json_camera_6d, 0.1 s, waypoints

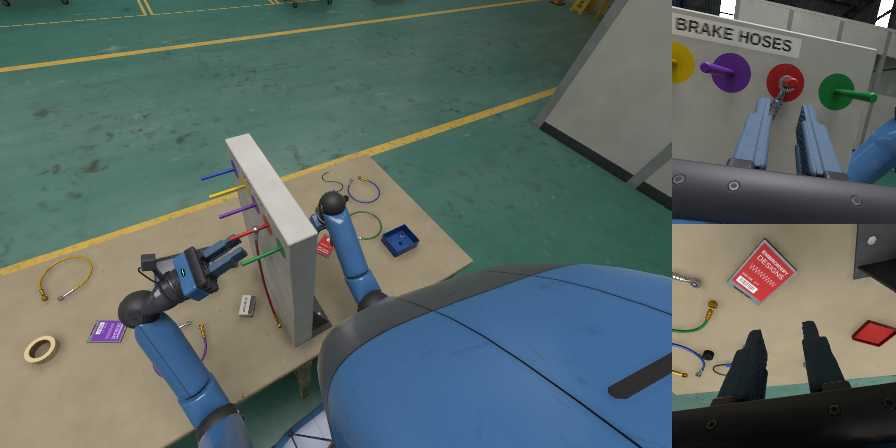R -50 16 1071, -18 32 93, -88 37 -29, 34. L -207 49 629, 83 -55 9, 52 69 -51, 26. Base. Camera 1022, 8 -63 -78
{"right": {"position": [-0.050, 0.016, 1.071], "rotation": [0.435, 0.873, -0.222, -0.883, 0.365, -0.294], "gripper": 0.034}, "left": {"position": [-0.207, 0.049, 0.629], "rotation": [-0.214, -0.468, -0.857, 0.516, 0.691, -0.506], "gripper": 0.026}, "base": [0.000, 0.000, 0.000]}

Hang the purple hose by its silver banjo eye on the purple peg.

{"right": {"position": [-0.016, 0.043, 1.070], "rotation": [0.370, 0.926, -0.076, -0.901, 0.338, -0.273], "gripper": 0.034}, "left": {"position": [-0.238, 0.065, 0.642], "rotation": [-0.208, -0.471, -0.857, 0.514, 0.693, -0.505], "gripper": 0.026}, "base": [0.000, 0.001, 0.000]}
